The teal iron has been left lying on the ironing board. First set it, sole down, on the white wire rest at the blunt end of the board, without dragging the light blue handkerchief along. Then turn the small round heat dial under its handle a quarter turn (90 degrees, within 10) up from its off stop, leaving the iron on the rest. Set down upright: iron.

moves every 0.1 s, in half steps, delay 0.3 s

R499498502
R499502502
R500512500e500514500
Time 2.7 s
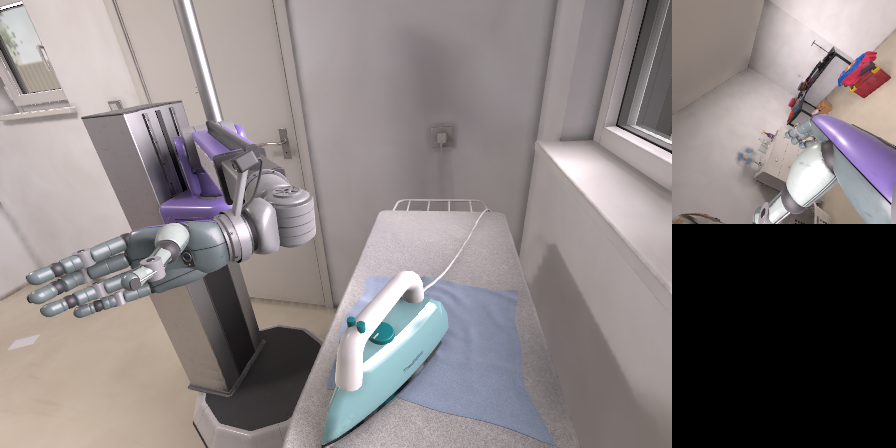C526 R439539309477485404403509522093t515490622i521603619m504605623r487605619l472601598e466547372

R500528500e502530501
R500540500e500542500
R499550502e500550500
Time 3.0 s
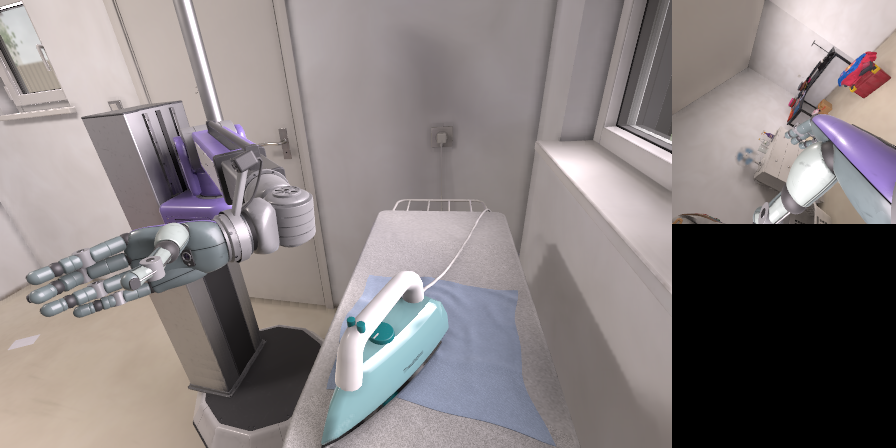C526 R439539309477485404403509522093t515490622i521603619m504605623r487605619l472601598e466548372

R499556502e500556500
R499552502e500552500
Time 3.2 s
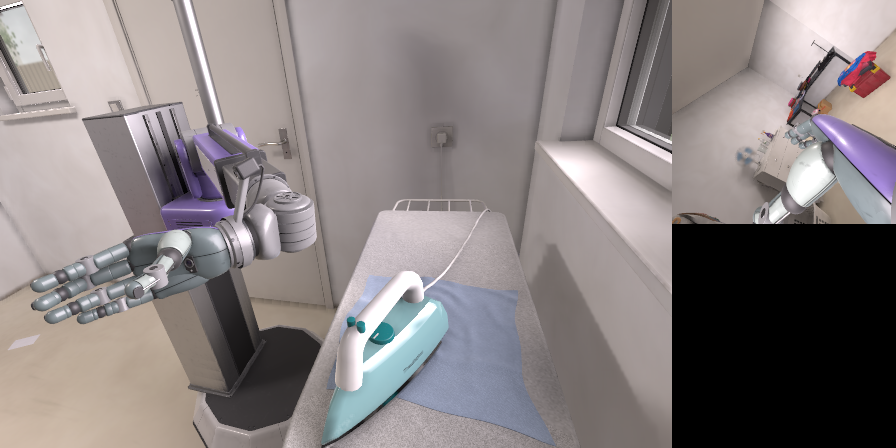C526 R439543308477485404403509522093t515490622i521603619m504605623r487605619l472601598e466552372

R500546500e500548500
R500546500e502548501
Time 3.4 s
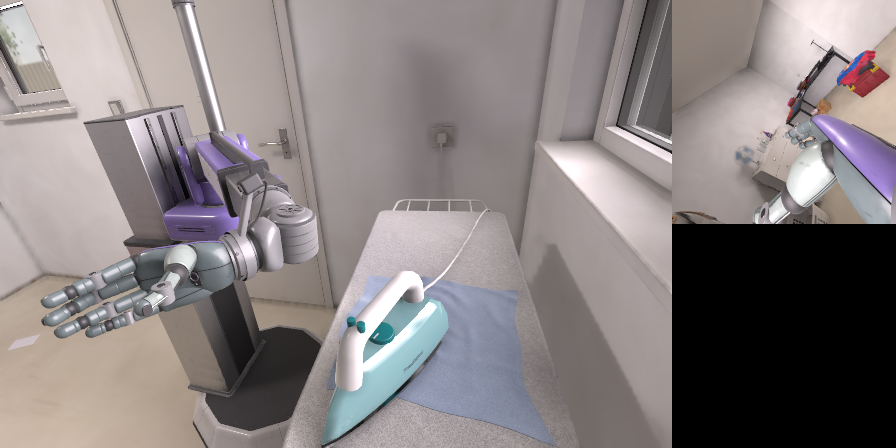C526 R439548309477485404403509521093t515490622i521603619m504605623r487605619l472601598e466558372

R500546503e500548500
R500546503e500548500
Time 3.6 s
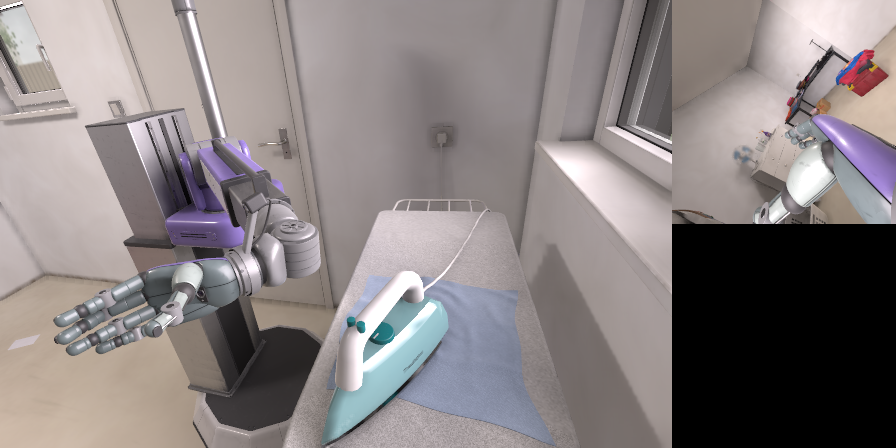C526 R439554309477485404403509522093t515490622i521603619m504605623r487605619l472601598e466563372

R499546502e500548500
R500546500e500548500
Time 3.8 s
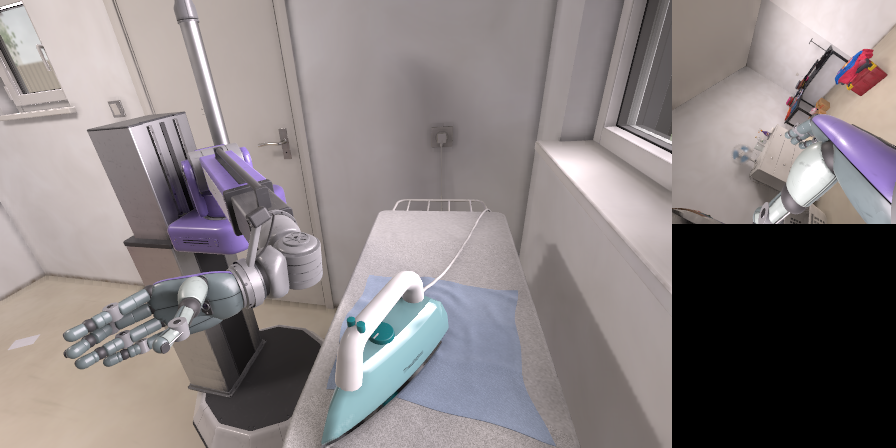C526 R439557308477485404403509522093t515490622i521603619m504605623r487605619l472601598e466565372

R500544500e500546500
R500538500e500540500
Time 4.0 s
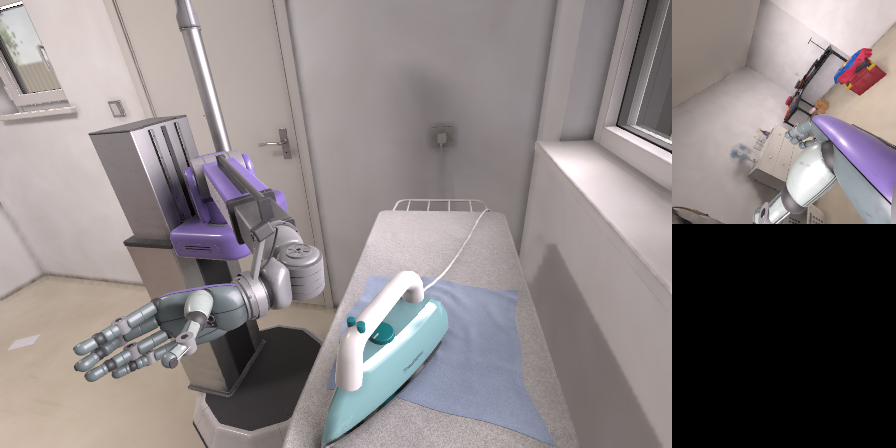C526 R439564309477485404403509522093t515490622i521603619m504605623r487605619l472601598e466573372

R499528502e500530500
hold
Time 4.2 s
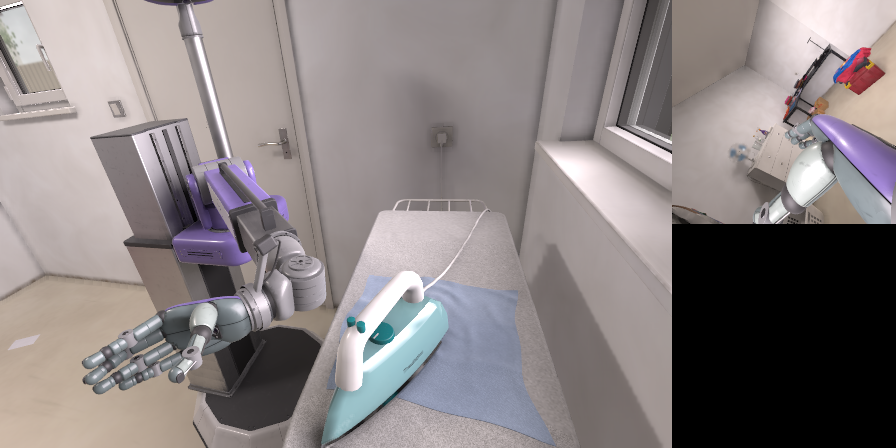C526 R439569309477485404403509522093t515490622i521603619m504605623r487605619l472601598e466578372

hold
hold
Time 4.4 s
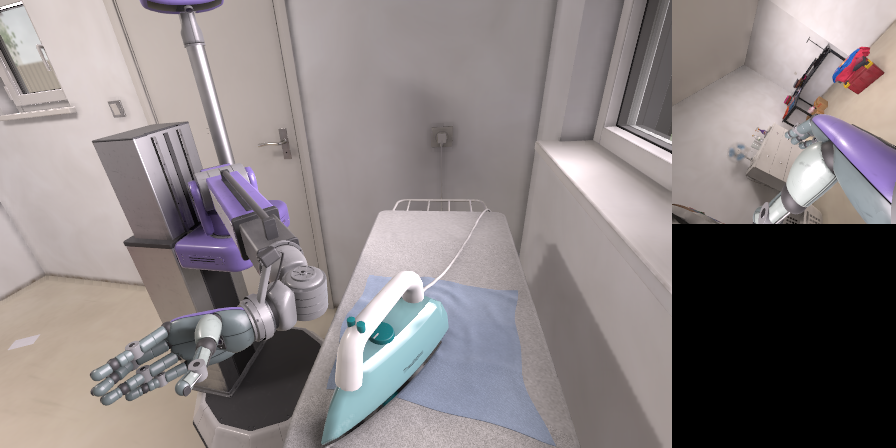C526 R439572308477485404403509522093t515490622i521603619m504605623r487605619l472601598e466581372

hold
hold
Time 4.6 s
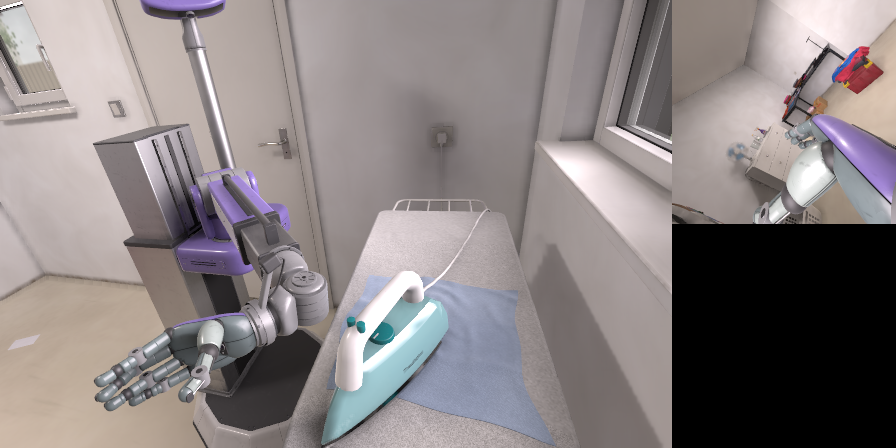C526 R439573309477485404403509522093t515490622i521603619m504605623r487605619l472601598e466581372

R509494491501492506500t500503500i500498501m500497500r500497500l500498501
R521486481503482512500t500506500i500495502m500494500r500494500l500496502
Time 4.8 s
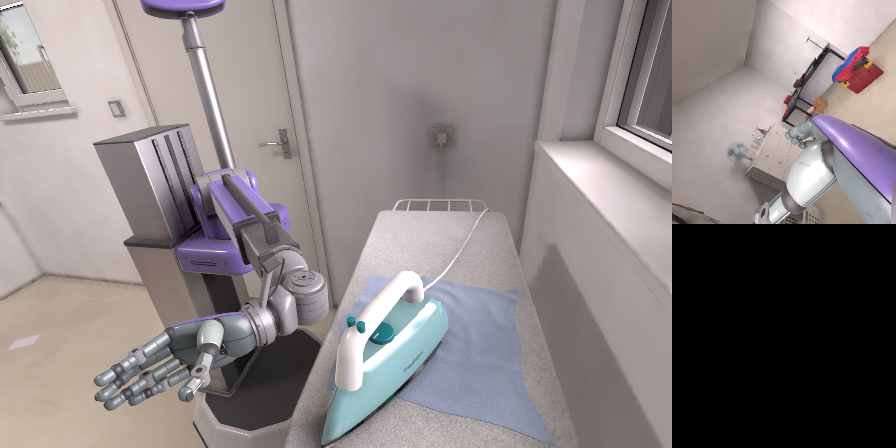C526 R439573309477485404403509522093t515490622i521603619m504605623r487605619l472601598e466581372

R537478472506472519500t500509500i500492502m500491500r500491500l500494503
R547472469508464523500t500510500i500490503m500490500r500490500l500494503
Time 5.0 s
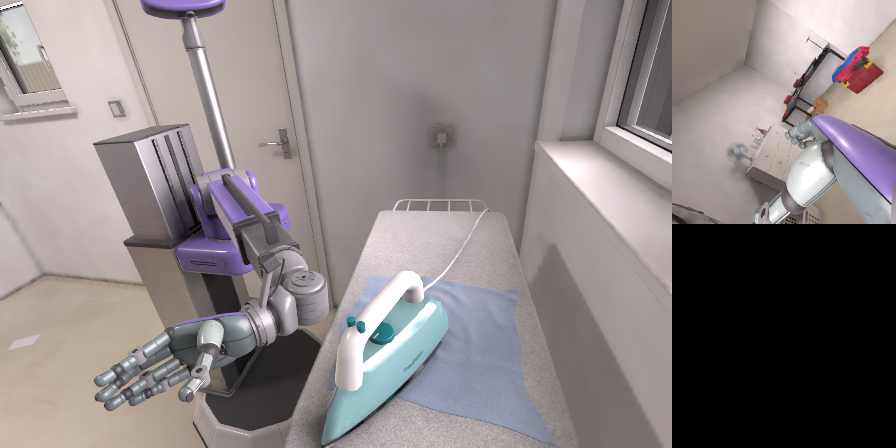C526 R440573308479485403402508520093t515491622i521603619m504604623r487605620l472601599e466581372

R558468470508458530500t500511500i500491502m500489500r500490500
R566466473507456535500t500505500i500493502m500495500r500496500l501495502
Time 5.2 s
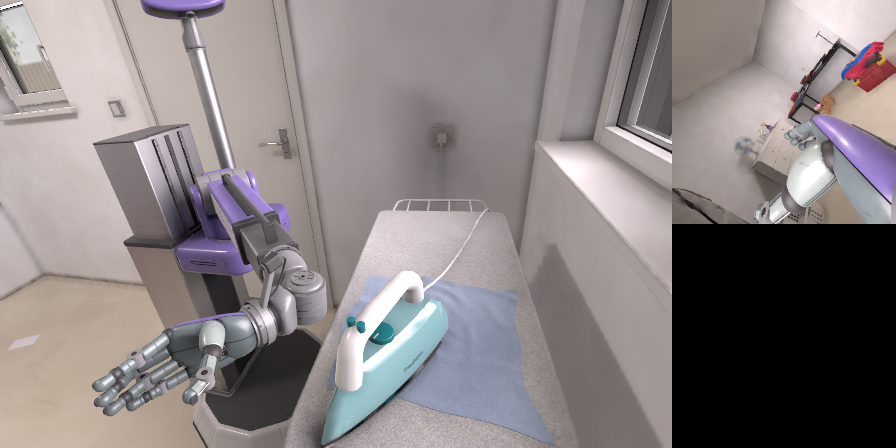C526 R444571305489486402401501511088t515496622i521598621m504599623r488599620l472598600e465581373

R570468481506456536500t500503500i500498501m500496500r500496500l501495502
R573468488506456536500t500502500i500498500l500499500
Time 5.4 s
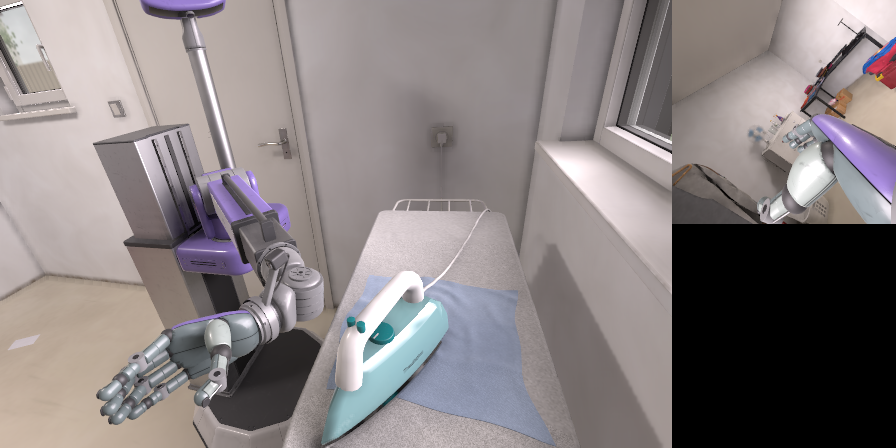C526 R450568301505489401400491497075t515503622i521592622m504592623r488592620l472594602e463579374

R574470497506456539500t500506500i500494501m500498500l500499501
R574472504505456541500t500498500i500499500r500500499l500502499
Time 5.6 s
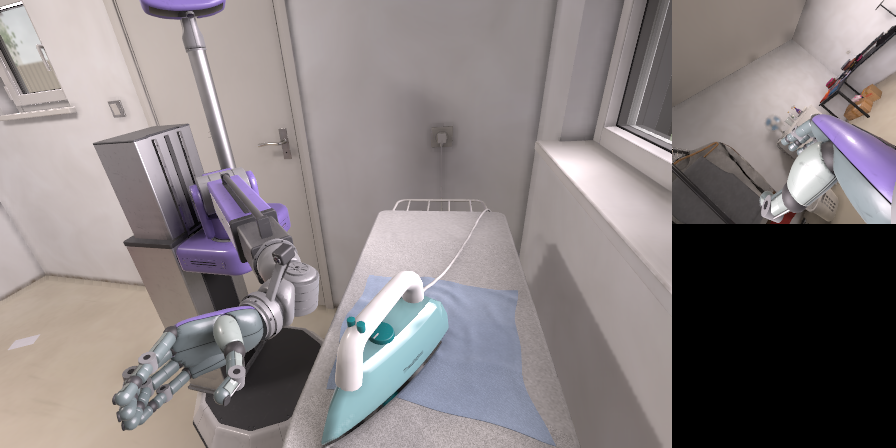C526 R458565299520493402404479481070t515505622i521589623m504590623r488591620l472591603e462578375

R569474513502458541500t500499500l500501500
R569474520501460543500t500499500l500498501
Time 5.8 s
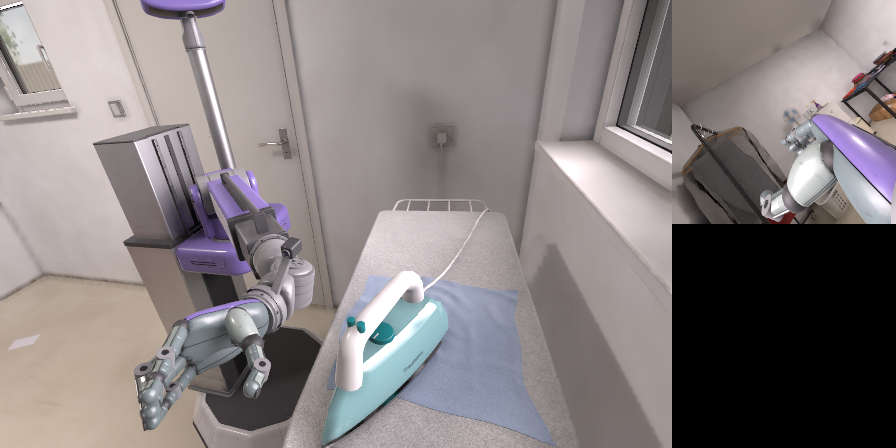C526 R466562298536499407412467467066t515507622i521587623m504589623r488589620l472591603e460576376

R567476526500460542500
R565478532498460543500r500499501
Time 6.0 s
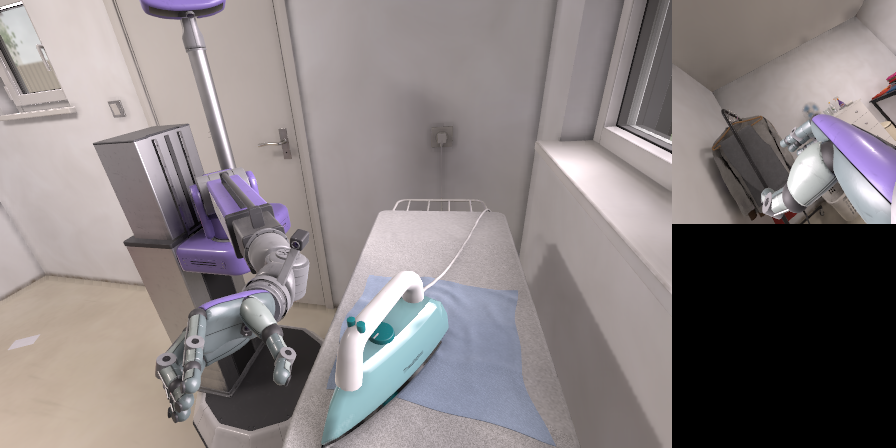C526 R472560299545504411420458457065t515507622i521586623m504588623r488589619l472591603e459574377

R559484538497462545500
R556484545497462545500
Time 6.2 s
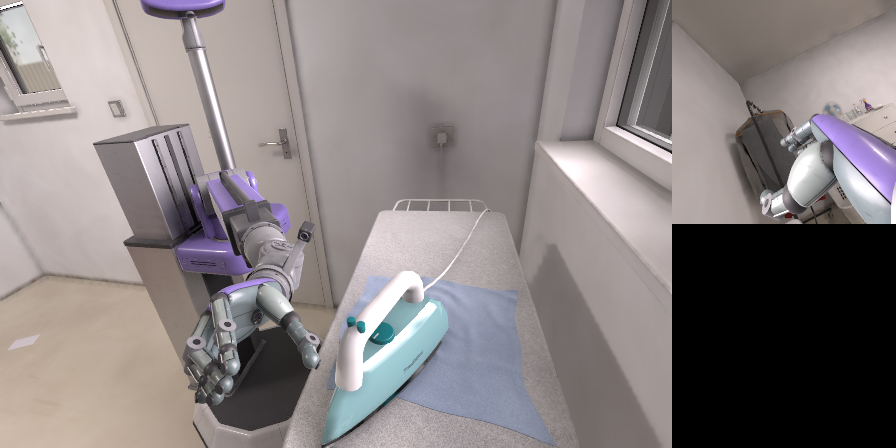C526 R482558302558514420438445445066t515507622i521588623m504588623r488589619l472590604e457570379

R550488551497462545500
R545490554496464546500
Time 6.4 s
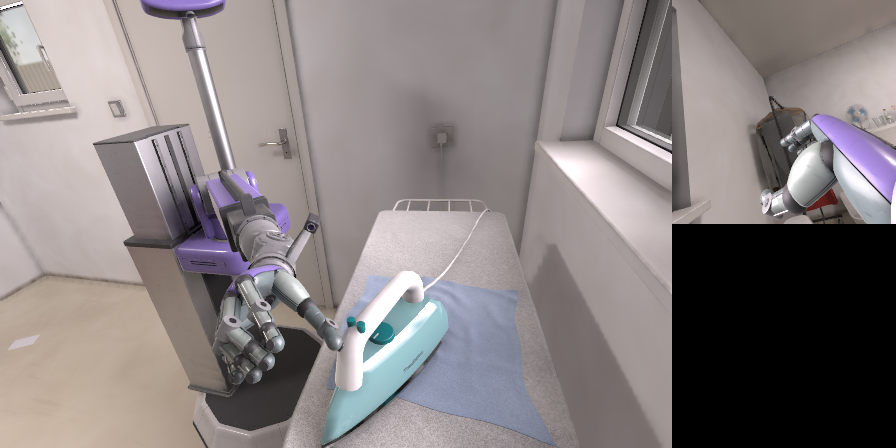C526 R487557305564521426450438439066t515507622i521588623m504588623r488589619l472589604e456569380

R538494560495464545500
R533496563495464545500
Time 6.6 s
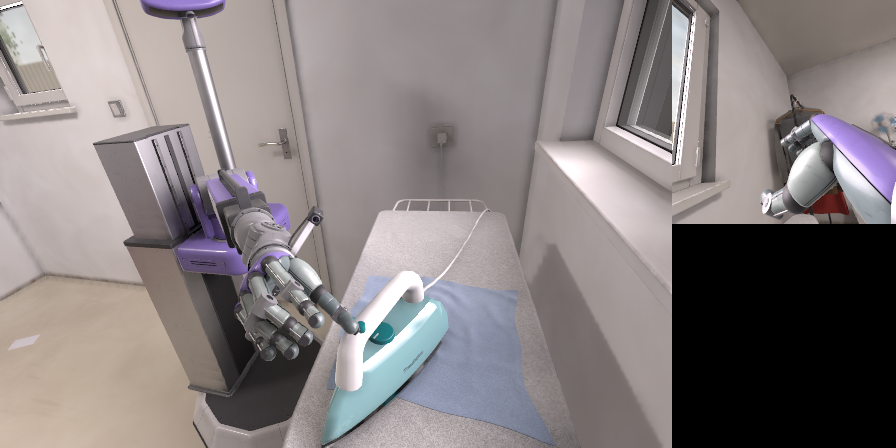C526 R494556311569534436473430434066t515507622i521588623m504588623r488588620l472589604e453564382

R524502566493464547500
R515508568493464547500
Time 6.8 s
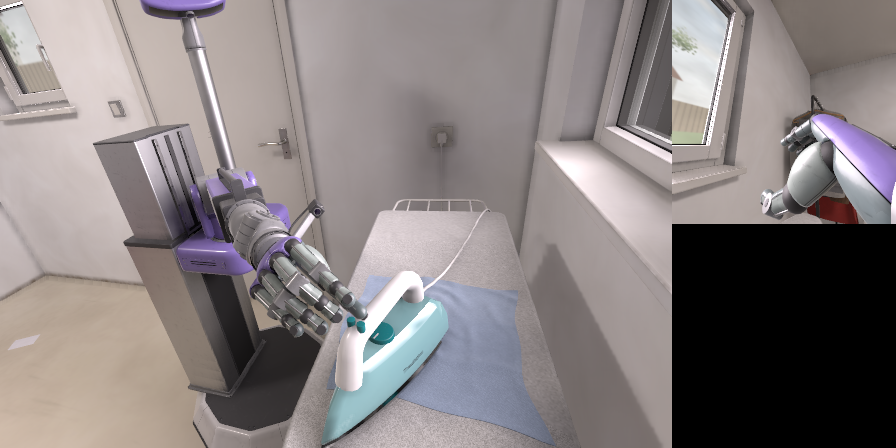C526 R498556317570544444494426433066t515507622i521588623m504588623r488588620l472589604e451561384

R507514569495466548500
R500520569495466548500
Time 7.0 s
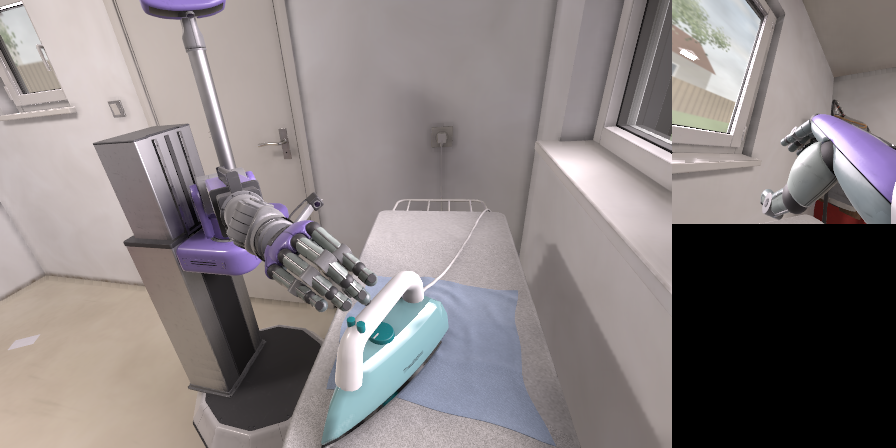C526 R500557323568555451514425435066t515507622i521588623m504588623r488588620l472589604e449557386

R492524566496468546500
R488528561497470542500
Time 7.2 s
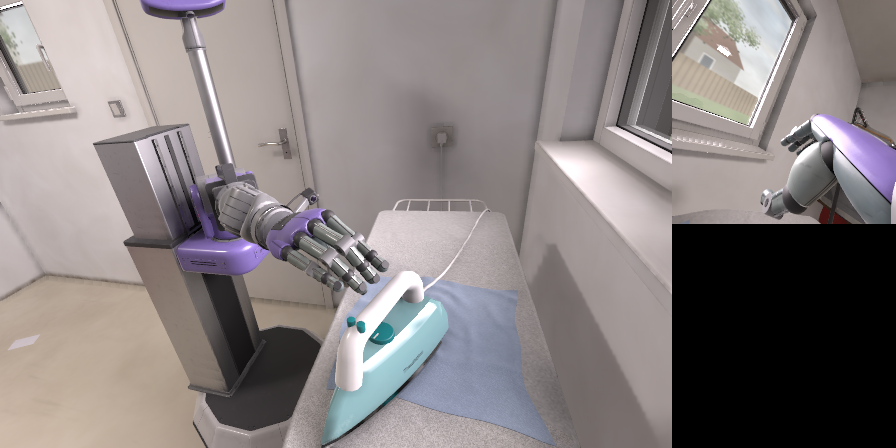C526 R501559331563565458534428440066t515507622i521588623m504588623r488588620l472589604e447554388

R487528549500476534500
R488524538501482526500
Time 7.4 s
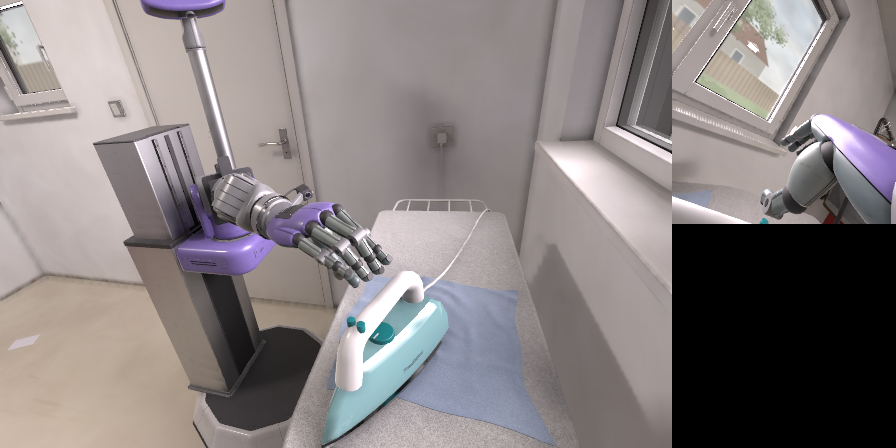C526 R500562338556574463552434446066t515507622i521588623m504588623r488588620l472589604e446551390

R490514520502490514500
hold
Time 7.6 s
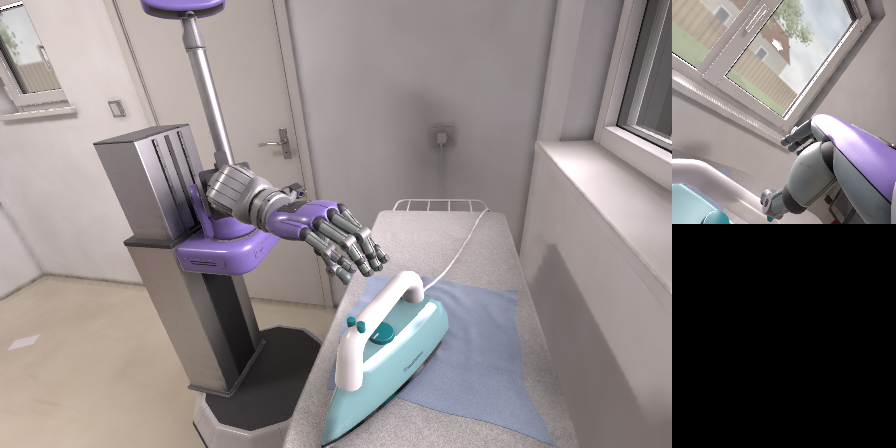C526 R499565343549580467564441451066t515507622i521588623m504588623r488588620l472589604e444549392

R499500502502498501500
hold
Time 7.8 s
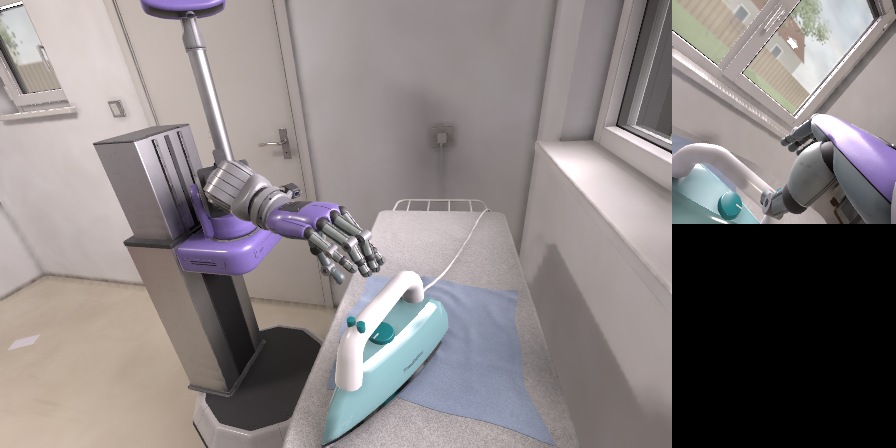C526 R498567346546583469569445454066t515507622i521588623m504588623r488588620l472589604e444548393

hold
R509512501t500503500i500498500m500497500r500498500l500497501
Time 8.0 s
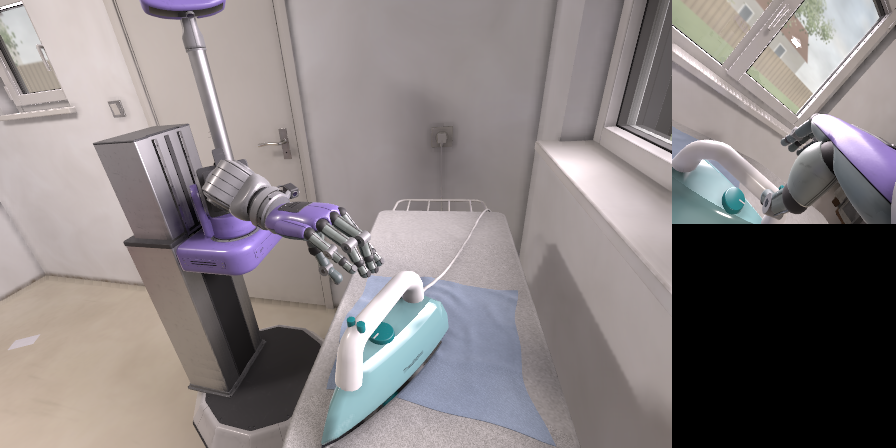C526 R497567346546584470570445454066t515507622i521588623m504588623r488588620l472589604e444548392

R519524501t500505500i500496500m500495500r500496500l500496501
R527542500m500495500l500496501
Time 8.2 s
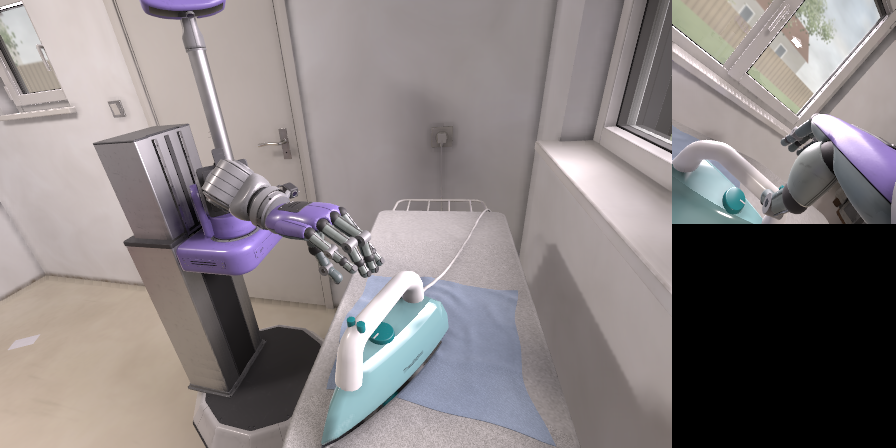C526 R497567346546584470570445454066t515507622i521588623m504588623r488588620l472589604e444548392

R532552501500498500500i500496500m500495500r500496500l500497501
R533560499t500502500i500495500m500495500r500496500l500499500
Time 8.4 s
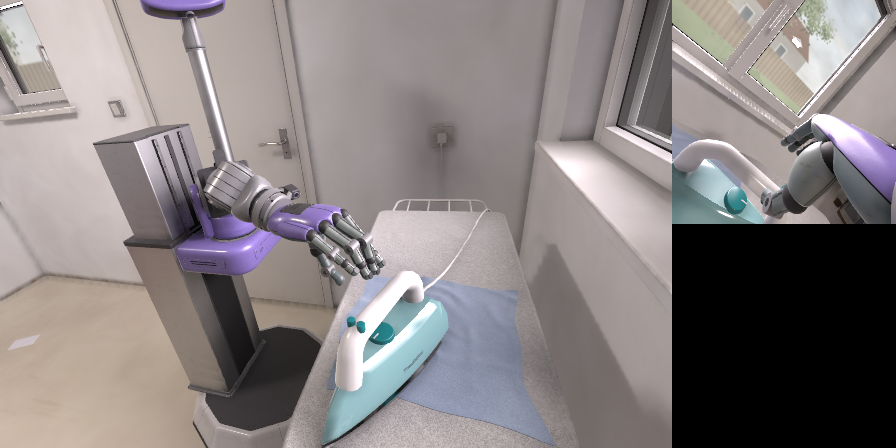C526 R499570346546584470570445454061t515510622i521586623m504585623r488586620l472586605e445550392

R531560495i500495500m500495500r500496500l500499500
R525550493t500502500i500496500m500495500r500495500l500498501
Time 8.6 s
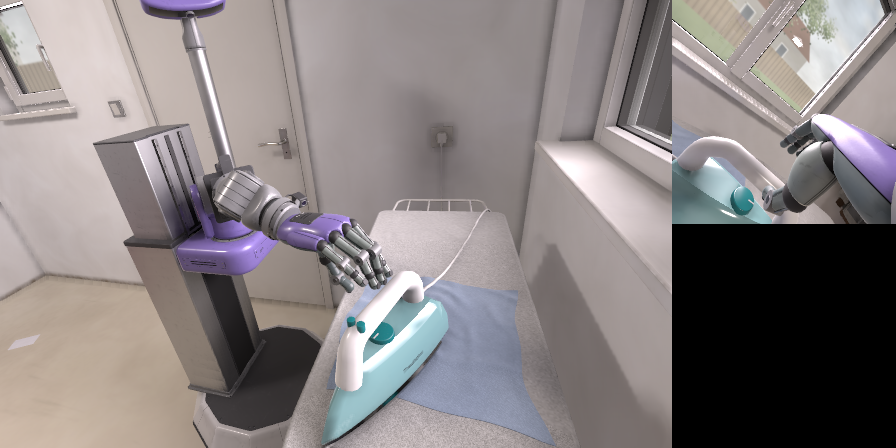C526 R503575346546584470570445454056t515512622i521583623m504582623r488584620l472584606e448554392

R517534493t500503500i500495500m500495500r500495500l500501500
R509516494t500504500i500495500m500495500r500495500l500501500
